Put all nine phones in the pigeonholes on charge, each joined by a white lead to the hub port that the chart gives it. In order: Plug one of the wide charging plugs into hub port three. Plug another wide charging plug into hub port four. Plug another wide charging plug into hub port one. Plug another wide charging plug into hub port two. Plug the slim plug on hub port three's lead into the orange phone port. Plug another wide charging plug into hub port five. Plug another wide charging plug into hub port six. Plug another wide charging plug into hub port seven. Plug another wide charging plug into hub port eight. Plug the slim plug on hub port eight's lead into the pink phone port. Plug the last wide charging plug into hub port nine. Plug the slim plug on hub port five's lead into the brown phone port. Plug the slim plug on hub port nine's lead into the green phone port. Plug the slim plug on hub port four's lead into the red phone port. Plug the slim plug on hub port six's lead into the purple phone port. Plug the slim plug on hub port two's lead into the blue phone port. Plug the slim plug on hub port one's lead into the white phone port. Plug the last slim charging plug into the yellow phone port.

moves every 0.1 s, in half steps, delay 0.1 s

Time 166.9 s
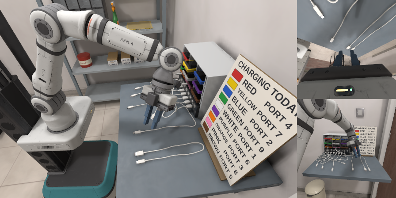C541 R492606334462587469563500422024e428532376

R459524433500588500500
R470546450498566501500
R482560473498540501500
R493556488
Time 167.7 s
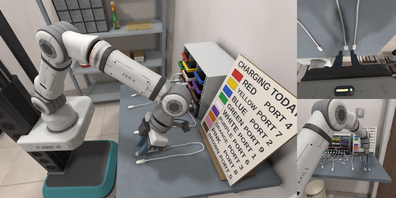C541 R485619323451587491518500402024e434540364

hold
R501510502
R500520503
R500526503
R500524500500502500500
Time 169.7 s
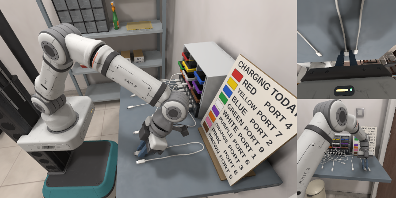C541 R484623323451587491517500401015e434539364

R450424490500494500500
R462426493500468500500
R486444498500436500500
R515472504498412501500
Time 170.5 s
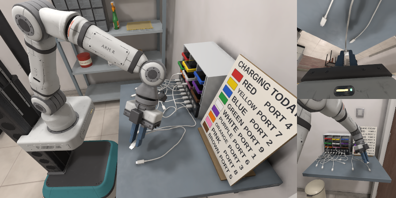C541 R485609323478587455590500456015e416526377

R550502513500394500500
R548504514500392500500
R548502514500394500500
R546502515500400500500
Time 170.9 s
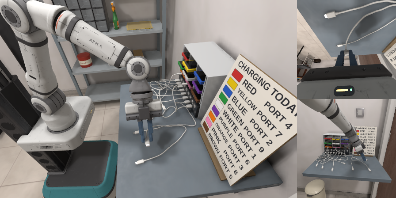C541 R495610326514587452596501529015e406521381

R546502521499404498500
R550504540499408498500
R558504564500410500500
R567506585500418500500
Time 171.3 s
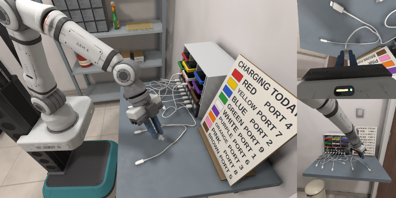C541 R505611334541587471558500581015e403520381

R568508596500426500500
R567508605500434500500
R567508608500436500500
R568516599500442500500
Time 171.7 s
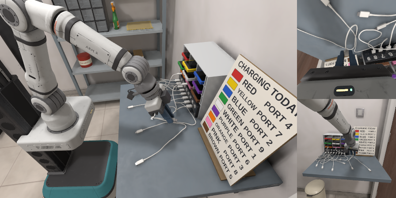C541 R518612354550587493514500599015e409522382

R568530584500452500500
R560540555501468502500
R543538527
R524524509
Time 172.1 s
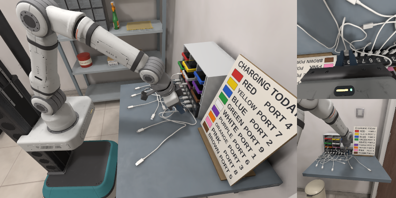C541 R530619366549587505490500599015e420527381

R510510503
hold
hold
R500500500
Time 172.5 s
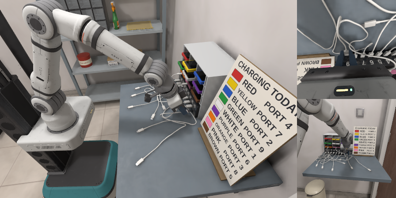C541 R532620367550587505490500599015e421528381

hold
R503500500
R506500501
R510500503
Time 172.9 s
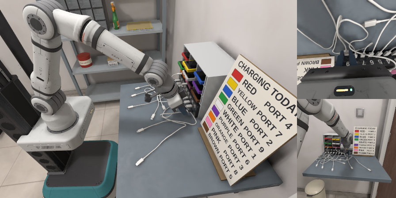C541 R532620367549587505490500599015e422528381

R512500503
R512500503
R511500502
R511500502
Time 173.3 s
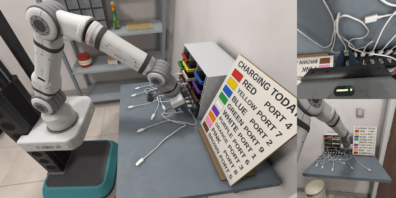C541 R535620367549587505490500599015e424529381

R513500500
R513500500
R511500502
R511500502
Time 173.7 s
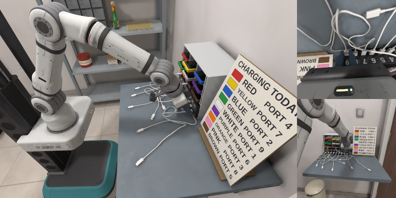C541 R537620367549587505490500599015e426530381

R514500502
R517500502
R518500501
R520500503
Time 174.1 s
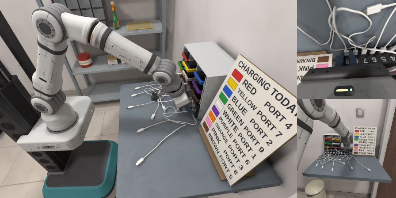C541 R539620368549587505490500599015e427531381

R520500503
R522500503
R503502500500500500500
R503502500500500497500
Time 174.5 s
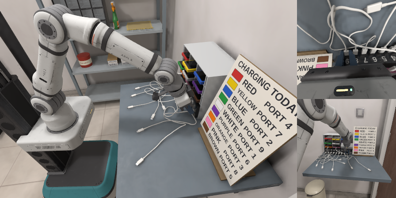C541 R539620368547588505490500599015e428532381

hold
R504502502500500497500
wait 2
R500500500500500500500
hold
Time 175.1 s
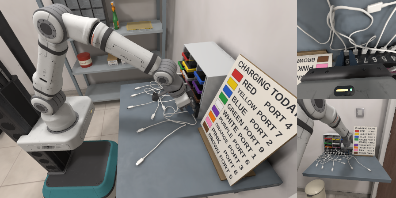C541 R539620368548587505490500599015e427531381

hold
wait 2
R500500500500500500510
R500500500500500500506
hold
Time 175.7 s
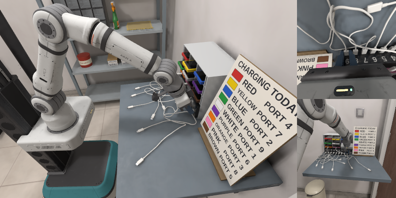C541 R539620368549587505490500599016e427531381

hold
R497492500500500497500
R492478499
R483468498500516497500
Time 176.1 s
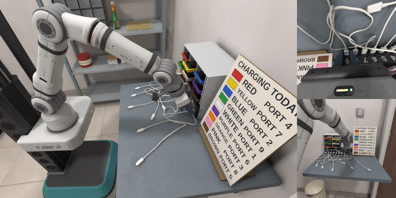C541 R538618367550587505490500600021e426530381

R474468495500542500500
R469472496500562500500
R474484495500572500500
R478496494502574499500
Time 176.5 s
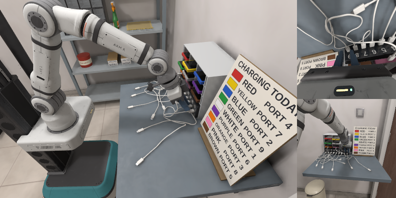C541 R532613366548587487527500596021e420527385

R474500495502578499500
R460500497503584500500
R449500499501590502500
R434502500500596500500
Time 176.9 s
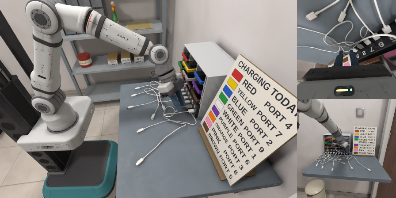C541 R525613366533587463575500566021e420527390

R421500502500600500500
R412500506500604500500
R412502506501602502500
R416512508501598502500
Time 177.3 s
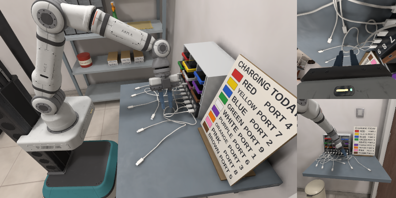C541 R508613366501586450600500502021e422528393

R428520507503582500500
R456530505500550500500
R480530503500522500500
R495520504
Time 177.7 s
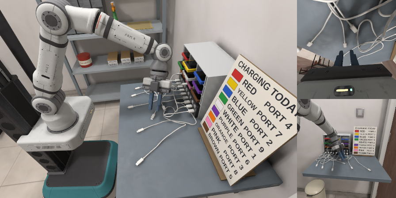C541 R498618367482586453593499463021e425529392

R498508501
hold
hold
R500510500501502502500
R500520503501504502500
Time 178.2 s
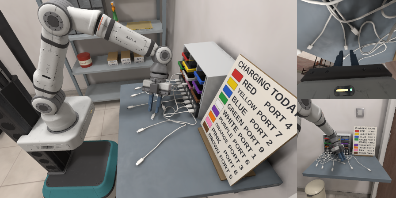C541 R498619367482587453593500463021e426530392

R501526502500504500500
R500524503
R498520501
R500516500
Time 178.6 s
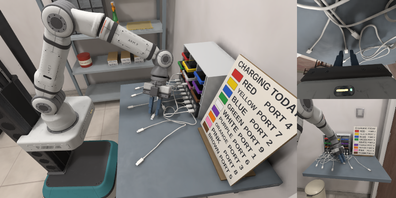C541 R498624368480587454592500461021e428531393

hold
hold
R500504500500500500479
hold
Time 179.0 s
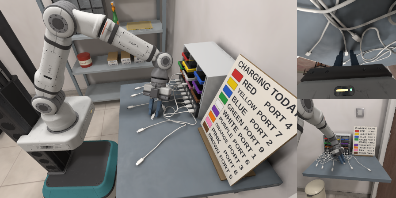C541 R498625368480587454592500461021e428531393

hold
hold
hold
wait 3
R502488499
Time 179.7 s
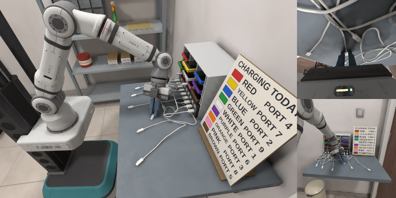C541 R498625368480586454592500461011e428531393

R502468499502498499500
R500440503502484499500
R497424510500464500500
R495438516498434501500
